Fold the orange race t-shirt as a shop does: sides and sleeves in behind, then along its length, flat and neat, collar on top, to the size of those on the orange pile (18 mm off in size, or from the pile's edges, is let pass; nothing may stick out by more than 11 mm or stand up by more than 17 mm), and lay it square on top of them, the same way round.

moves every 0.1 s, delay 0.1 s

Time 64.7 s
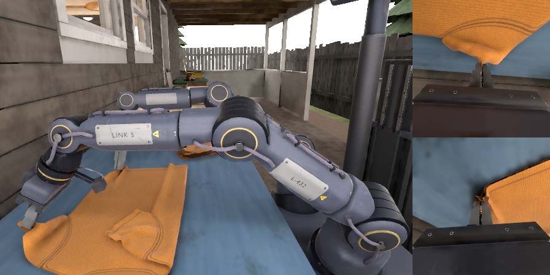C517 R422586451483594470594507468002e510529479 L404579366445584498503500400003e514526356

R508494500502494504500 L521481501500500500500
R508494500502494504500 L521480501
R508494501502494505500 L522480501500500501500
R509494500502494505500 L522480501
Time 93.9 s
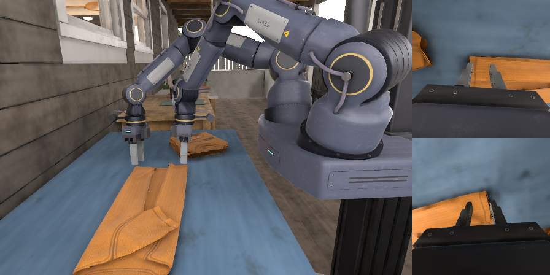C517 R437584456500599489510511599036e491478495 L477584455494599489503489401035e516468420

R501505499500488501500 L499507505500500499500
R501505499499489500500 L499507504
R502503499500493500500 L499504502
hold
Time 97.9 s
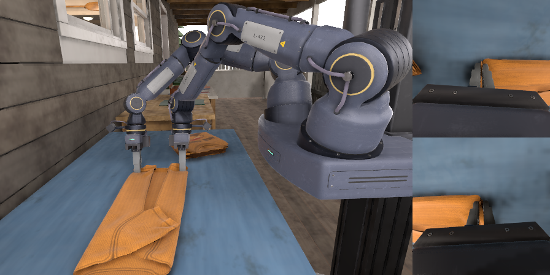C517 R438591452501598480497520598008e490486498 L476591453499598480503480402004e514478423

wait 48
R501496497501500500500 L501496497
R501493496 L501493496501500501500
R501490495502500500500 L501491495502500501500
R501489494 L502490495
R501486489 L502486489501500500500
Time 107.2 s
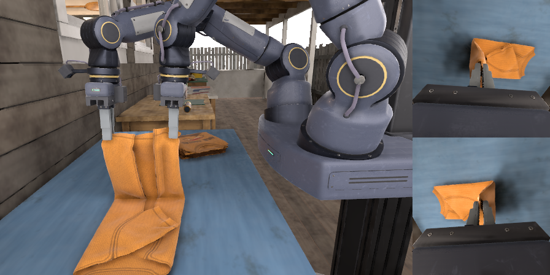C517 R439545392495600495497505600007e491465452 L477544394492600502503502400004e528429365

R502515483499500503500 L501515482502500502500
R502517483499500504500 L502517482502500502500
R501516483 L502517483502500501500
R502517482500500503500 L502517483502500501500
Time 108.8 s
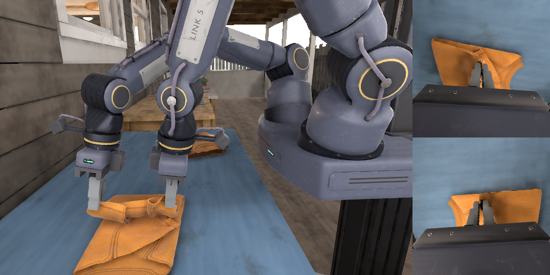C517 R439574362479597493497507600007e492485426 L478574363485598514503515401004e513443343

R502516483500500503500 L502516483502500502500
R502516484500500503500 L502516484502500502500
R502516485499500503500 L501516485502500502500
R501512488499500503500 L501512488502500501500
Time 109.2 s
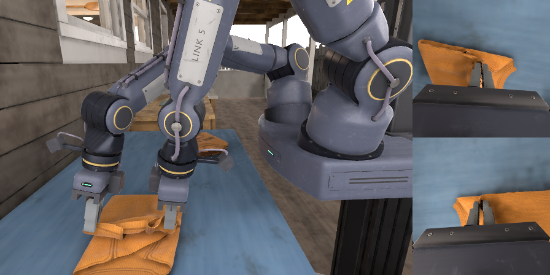C517 R440581355475597493497507600007e494492419 L478581356482597517502518402004e510450333

R501508491 L501508491
R501505493 L502505493501499501500
R502504495 L502504495501499501500
R501502497 L502503497
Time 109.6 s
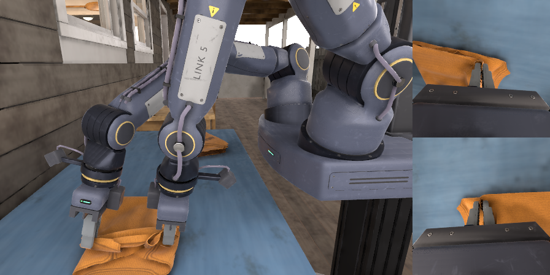C517 R439584352473596492497507600008e496497416 L478584353481597518503519402004e511453328

hold
L500499501
R501499501500500501500
R501499501
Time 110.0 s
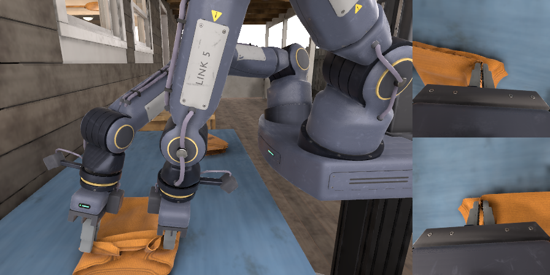C517 R439584351473596492497507600008e497497415 L478584352481596519503520402004e511453327

hold
hold
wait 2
R501498502 L501499502
hold
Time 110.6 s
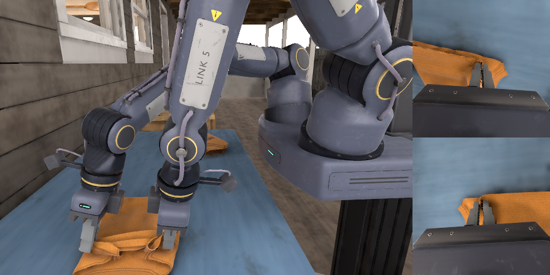C517 R440584351473596492497507600008e497497415 L478584352481596519503520402004e511453327

hold
hold
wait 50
R501500499 L501500499
R501500497500500501500 L501501497
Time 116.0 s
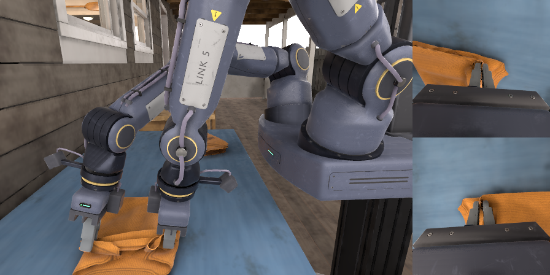C517 R439584351473596492497507600008e497497415 L478584352481596519503520402004e511453327

R501500496 L501501496
R501500497500501502504 L501500497500500500514
R502500497 L501499497500500500508
R502499498499500501512 L501499497500500500515
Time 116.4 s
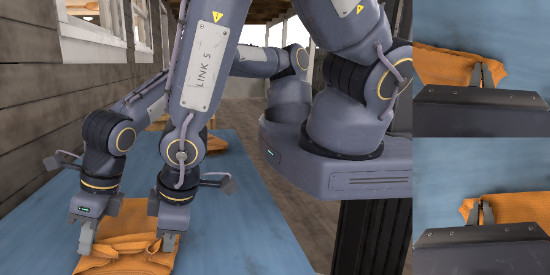C517 R440585349471595493497507600012e498498413 L478585350481596519503520402004e511454326

R501498497 L501498497
R501498497500500500508 L501498497500500500516
R502498496 L501498497
R501498497 L501498497
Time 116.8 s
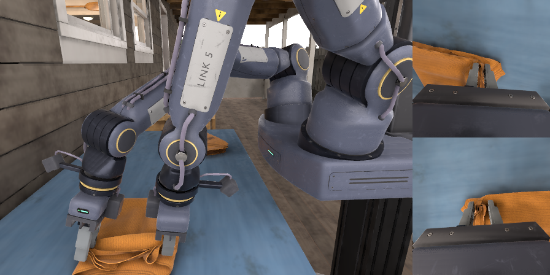C517 R440584347471595493497507600028e499500412 L478584349482596519503520402025e512454324

R501498498 L501498498
R501499498 L501498498
R502498495499500501500 L501499496499500501500
R502498492498500502500 L501499492497500503500
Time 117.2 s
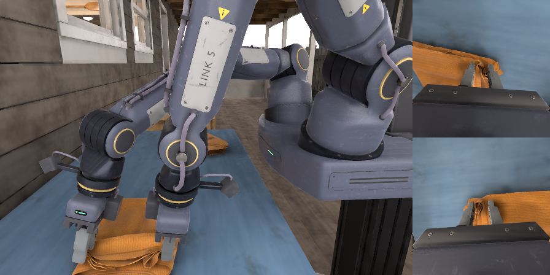C517 R440584346471595492497507600028e500502411 L478584347481596519503519402026e513454323

R502498490497500504500 L502499489496500503500
R501498490497500504500 L502498488496500503500
R502498489497500504500 L501498488496499503500
R502498488497501504500 L501499488496499503500
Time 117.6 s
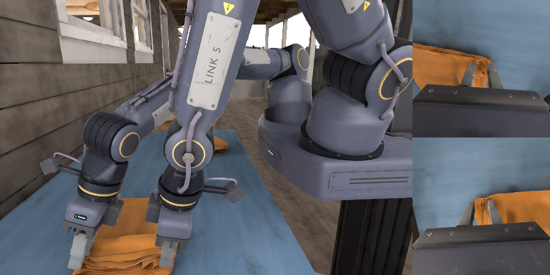C517 R440584341466593489497511599028e502502409 L478584342477596513503514401026e513452325

R502499489497501503500 L501499489496499503500
R501497491497500503503 L502498491496500503503
R502494496498500501500 L502495495497500501500
R503490501499500499505 L501491499497500499505
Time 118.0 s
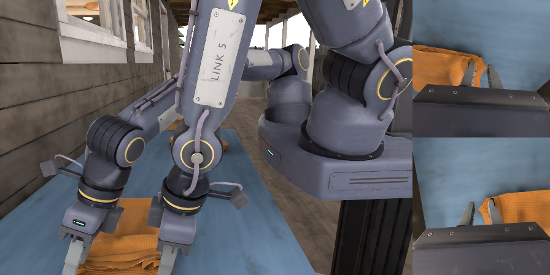C517 R440582337463592486497514599028e503502407 L479583338474596508503509400026e513451327

R503486505500499497500 L500487503497500498500
R502484509500499496508 L501484506497500498509
R502483512500499495500 L501483510496500497500
R502483516500499494511 L501482514496500497503
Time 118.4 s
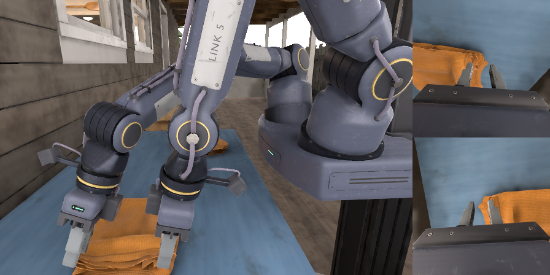C517 R441577339467593485497514599028e501496410 L479577340476597504503505400035e514445335

R502482522500499494500 L500482520495500497500
R501482527500499494505e483479526 L501483524495500496504
R500483532500499493500 L501484531495500496500
R499486535499499493503 L501485535495500496504
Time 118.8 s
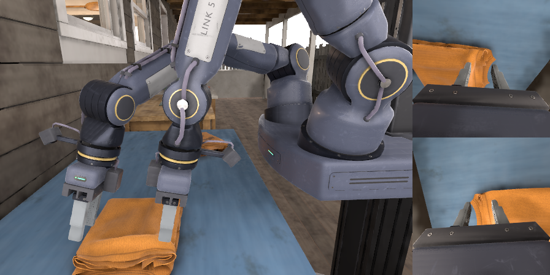C517 R441570351477596485497515599045e494487421 L479570351482598497503497400046e515439351

R498487537499499494500 L501487539495500497500
R498488540500500494503 L500488542495500497500
R498489540500500495500 L501490543496500497500
R498491539500499495500 L500491542497500497504
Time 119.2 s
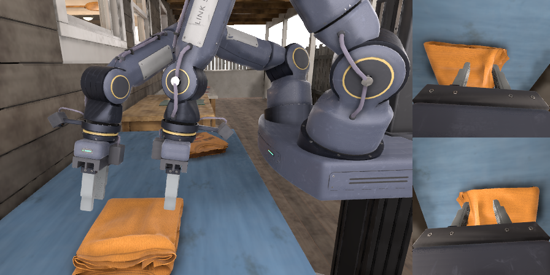C517 R440566365484597484497516599048e490479436 L479566366485599491503491400046e518436372

R498493534500499496500 L501494536497500497500e505500528
R498495530500500496500 L501495531
R499497518 L501497518499500499500
L501498507
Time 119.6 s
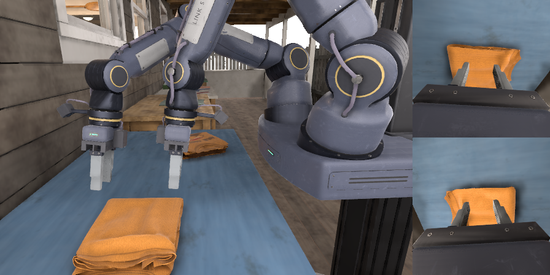C517 R439564377489598483498517599048e488475446 L479564378488599488503488401050e521436381

hold
hold
hold
hold
R501503507 L499503507499500500500
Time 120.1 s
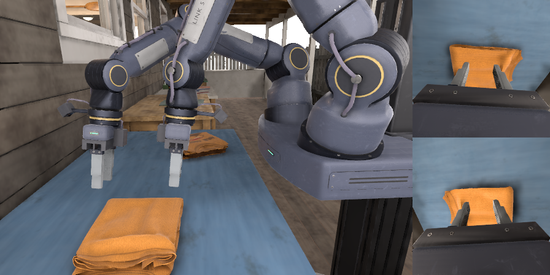C517 R439564377489598483497517599048e488475446 L479564378488599488503488401050e521436381

R501506515500499499500 L498507514499500499500
R500510522500499498500 L498510521498500498500
R500512523499499497497 L497512523498499498497
R501515523499500496497 L497515523498499498500
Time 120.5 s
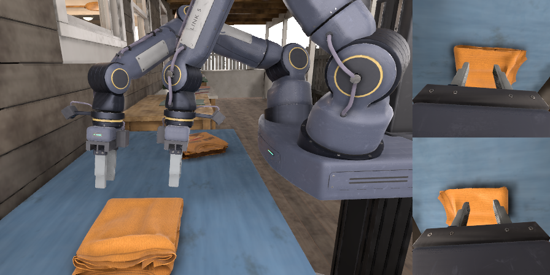C517 R439567383491598483497517599048e486476451 L478567384490599486503486401050e518440389

R501516522499500496500 L497517522498500498500
R501518519499499497500 L498518519498500498500
R501519516499499497500 L498519516498500498497
R501518511499499497500 L499518512498500498500
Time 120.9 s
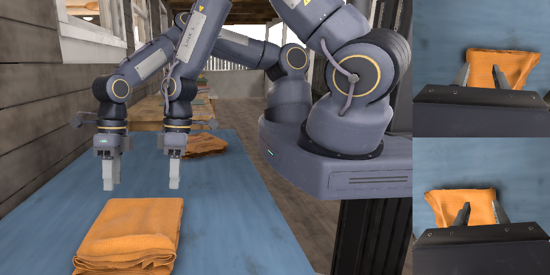C517 R439574392496598481497519598045e484480458 L477574393493598483503483402044e515447397

R501517508499500497500 L499517509499500498500
R501514505499500497500 L500514505499500499500
R501511503500500498497 L501512502499500499500
R501507501
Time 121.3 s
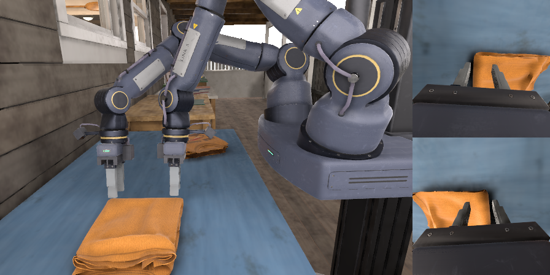C517 R439581395500598480497520598045e483486459 L477581396496598480503480402044e512453402

L501502500
hold
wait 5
R501499499 L501499499
hold
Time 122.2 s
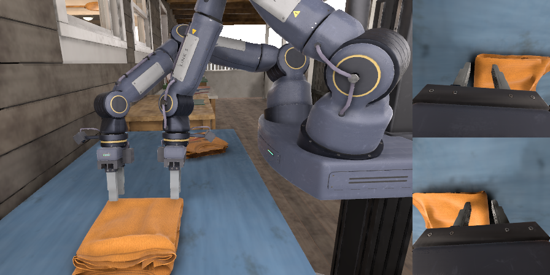C517 R439582395501598480497520598042e483486459 L477583396496598480502480402044e511454402

hold
hold
R501501500 L500501499
R501503500 L501503499
R501506499 L501506499
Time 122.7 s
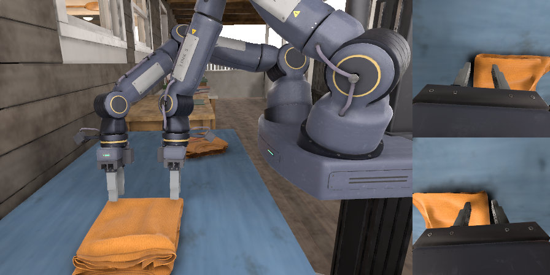C517 R439583394501598480497520598042e482486459 L477584396496598480502480402044e511454402

R501508499 L501508499500499499500
R501510499 L501509499
R501510499 L501510498
R501510499 L501510499
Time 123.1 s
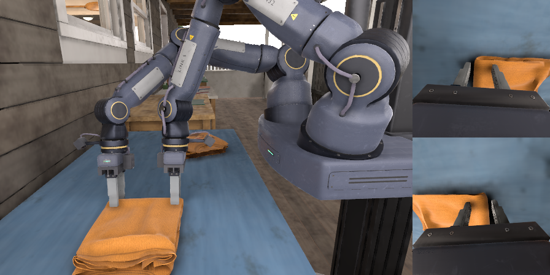C517 R439587394501598480498520598042e482489458 L477587395497598480503480402044e509457402

R501509498 L501509499500500499500
R501507499 L501507499
R501504499 L501505499
hold
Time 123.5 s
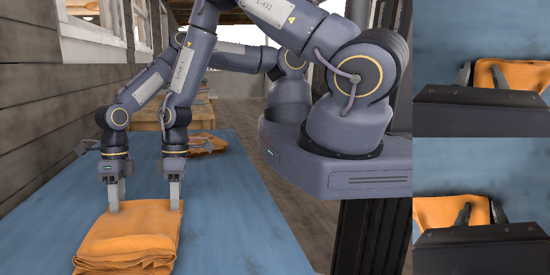C517 R439590394501598480497520598042e482491457 L477590395498598480503480402044e507460402

hold
hold
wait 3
R501502499500499500497 L501502498500500500496
R501502498501499500493 L501502497501500500492
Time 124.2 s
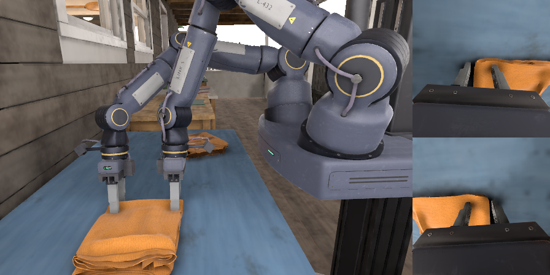C517 R439590394501598480497520598042e482491456 L477590395498598480503480402044e507460402

R501502497500500500500 L501502497500500500500
R501501496499500500488 L501502496498500500491
R502501496497500500500 L501501497497500500500
R502501498497500500495 L501501497497500500495
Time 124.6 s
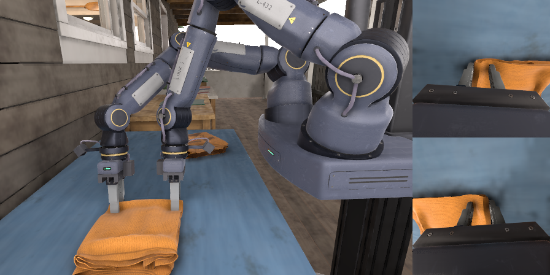C517 R439590392501598480497520598031e482492456 L477590394499598480503480402031e507460402

R502501498497500500500 L501501496497500500500
R501501497497500500496 L501501497497500500496
R501500497496500500500 L501501496496500500500
R502501497496500499495 L501501496496500500495
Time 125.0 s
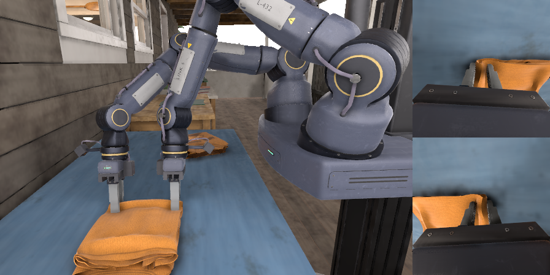C517 R439590392501597475497525597023e481493458 L477590393499597476503476403023e508461405

R502500497 L502501496497500500500
R502501497499500500495 L502500497499500500495
R502500497 L502500497
R501501497500500500495 L501501497500500500496
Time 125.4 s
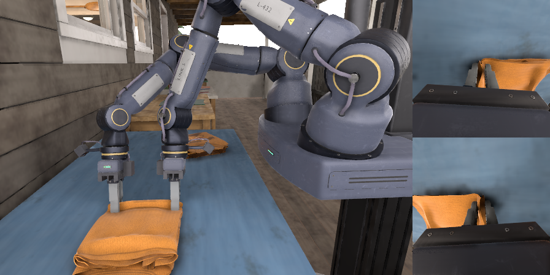C517 R440590391501596472497528596015e481493459 L477590392499596472502472404014e508461406

R501500497 L501501496
R501501497
L501500497
hold
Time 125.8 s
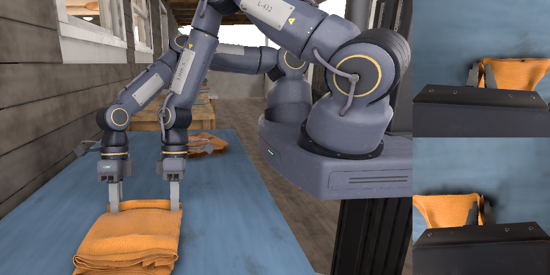C517 R440590390501596472497528596011e481493458 L477590391499596472502472404011e508461406

hold
R501501499500500500495 L502501499500500500495
R502501500500500500495 L502501499500500500495
R502501500500500500495 L501501499500499500495
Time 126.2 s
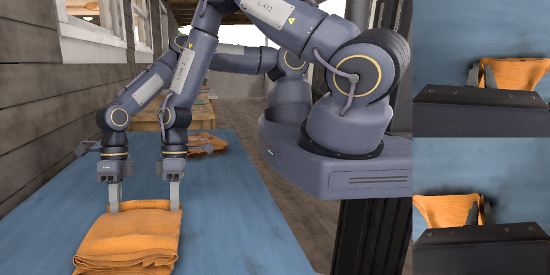C517 R440590390501596472497528596011e481493459 L477590391498596472502472404007e508461406

hold
R501501499
hold
hold
hold
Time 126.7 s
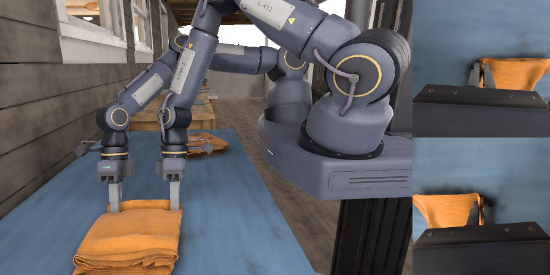C517 R440590390501596472497528596007e481493459 L477590391499596472503472404007e508461406

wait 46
R501498499501500500500 L502498498501500500500
R501494497 L502494496
R501491496502500500500 L502492495502500500500
R501489495 L502490495
R501485493502500501500 L502485493502500501500
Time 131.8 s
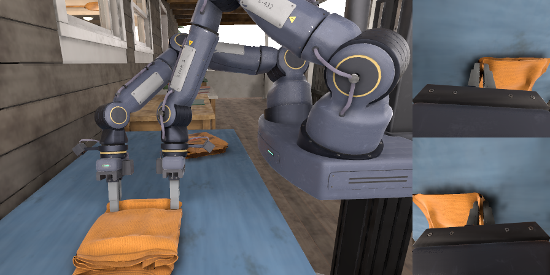C517 R440587388502597474497526596007e482491457 L477587389499597474503474403007e509458403

R502480490502501502500 L501480490502500501500
R502476487503501502500 L502477488502500501500
R502477487503500501500 L502477488502501501500
R501478488502500501500 L502478488503501502500
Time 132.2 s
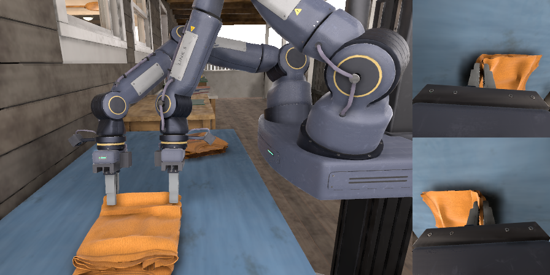C517 R440579384499597477497523597007e483486452 L477579386497597477503477403007e512450397

R501477488502500502500 L501477487503500502500
R501477488503500502500 L501478487502500502500
R501477488503500501500 L501478488502500501500
R501477488503500501500 L502478488502500501500
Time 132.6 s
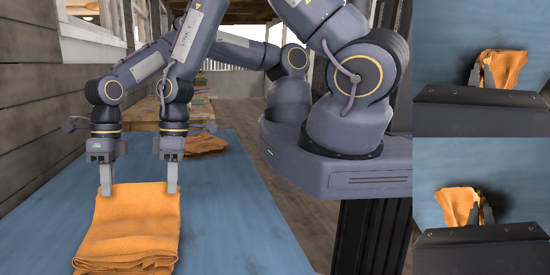C517 R440570379498598481497519598007e485481447 L477570380494598480503480402007e516442388

R502477488502500501500 L502477488503500501500
R502477488502500502500 L502477488502500502500
R501477489502501502500 L502477488502500502500
R502479491503500501500 L502479492502501501500
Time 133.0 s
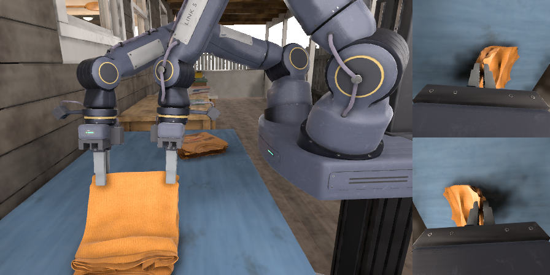C517 R440560374496599484497516599007e488477442 L477560375492598484503484401007e522435379

R502480495503500501500 L501479495503500501500
R502480497503500501500 L501480497502500501500
R501479498502500502500 L502480497502500501500
R502480497502500502500e503496495 L502480497502500501500
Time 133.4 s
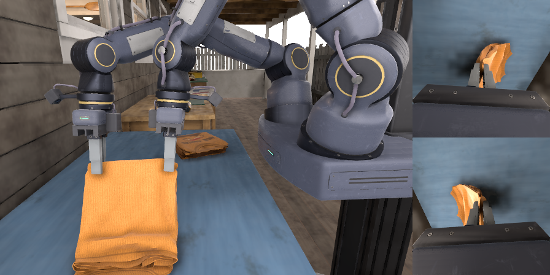C517 R440553372495599488497512599007e490473439 L477553373491599487503487401007e528430372

R502481497503500501500 L502480497503500502500
R502480497503500501500 L502480497
R501479497502500501500 L502480497503500501500
R501480498502501502500 L501480497503500501500
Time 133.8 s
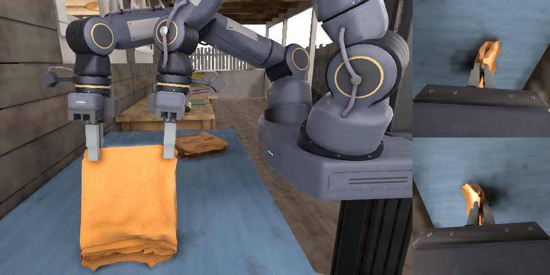C517 R441545370493599491497509600007e492472437 L478545371489599491503491400007e534426366

R502480497503500502500 L501480497
R502481499 L502481499502501501500
R503482500502500500500 L503482500
R502483502501501500500 L503483500
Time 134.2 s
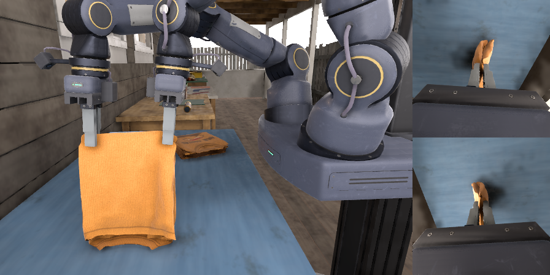C517 R441536369491599494497505600007e494469434 L478536370488599495502495400007e541424360

R503483501501501501500 L503483500501500500500
R503482502502501501500 L503483501502501500500
R503482501 L503483501
R502483502502501500500 L502482501501501500500
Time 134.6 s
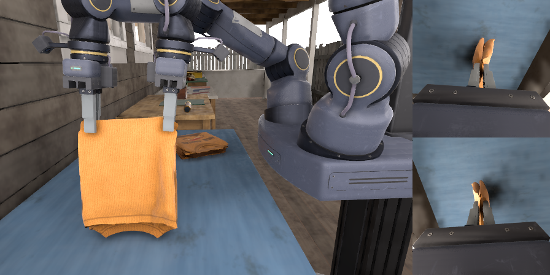C517 R442530369491599496498503600007e496466433 L479530370488599496501497400007e546422356

R503483502 L503482501502501500500
R504484503502502500500 L504484501502502500500
R505487505502503500500 L505487500502503499500
R504492504502503500500 L504492501
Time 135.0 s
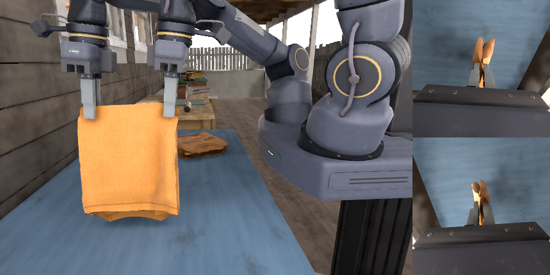C517 R443524370491600499500501600007e498464432 L480524370488599499499499400007e550422352

hold
hold
hold
hold
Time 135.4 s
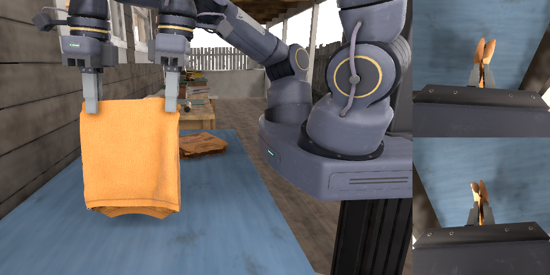C517 R443523371491600500502500600007e498464432 L480523370489599500498499400007e551422352

hold
R501499502
R501499503 L501500502
hold
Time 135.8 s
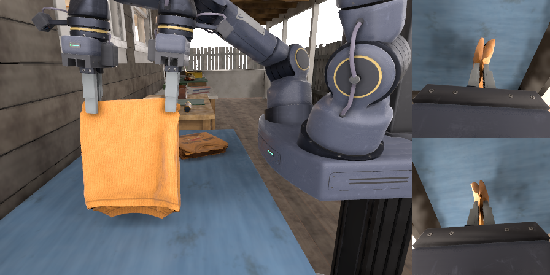C517 R443523371491600500502500600007e498464432 L480523370489599500498499400007e550422352

hold
hold
hold
hold
